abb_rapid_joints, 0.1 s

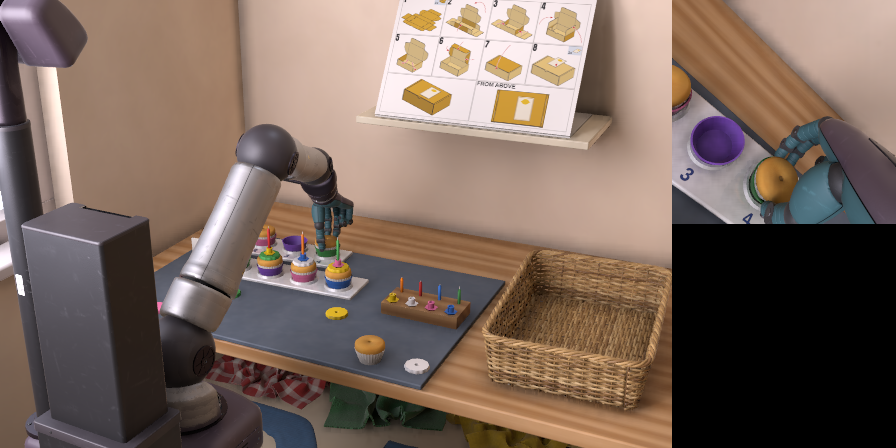R joints 5 44 22 70 -25 32 13, 726 115 55, 0 0 -100, 98 17 0, 46, tips 15 14 125, 24 75 126, 6 75 125, -10 41 64, -22 39 58. Torso joints 521. Camera -892 -821 830, 81 46 -37, 49 -87 -2
MoveAbsJ [4.6,44.1,22.1,69.8,-24.7,32.4,13.3], vmax, fine, tool0;
g_MoveTo 45.6;
Set_thumb [15.3,14.0,124.8];
Set_index [24.0,74.7,125.6];
Set_middle [6.5,74.5,125.3];
Set_ring [-10.2,40.9,64.4];
Set_little [-21.6,39.4,58.3];
Set_torso [520.9];

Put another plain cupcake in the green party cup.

MoveAbsJ [4.5,44.1,22.0,69.8,-24.7,32.4,13.3], vmax, fine, tool0;
g_MoveTo 51.0;
Set_thumb [15.3,10.0,124.8];
Set_index [24.0,78.7,125.6];
Set_middle [6.5,78.5,125.3];
Set_ring [-10.3,41.0,63.6];
Set_little [-21.3,39.4,58.4];
